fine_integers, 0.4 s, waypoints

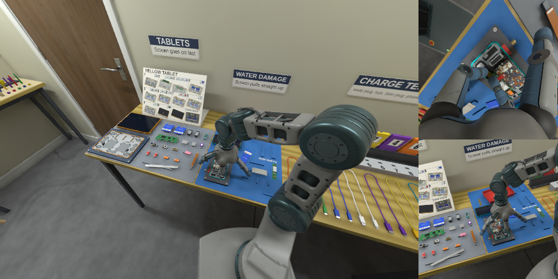R 410 84 38, 0 0 -100, 95 -31 0, 8, tips 0 -14 158, 114 0 146, 0 13 158, -114 0 147. Base. Camera 21 161 633, 70 -2 -72, -3 -100 0
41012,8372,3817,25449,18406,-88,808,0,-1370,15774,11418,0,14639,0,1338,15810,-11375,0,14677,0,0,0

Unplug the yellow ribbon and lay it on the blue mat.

40992,8407,4416,25471,18396,-84,0,0,510,14670,10512,0,15279,0,-1562,13837,-10668,0,15147,15,0,-3
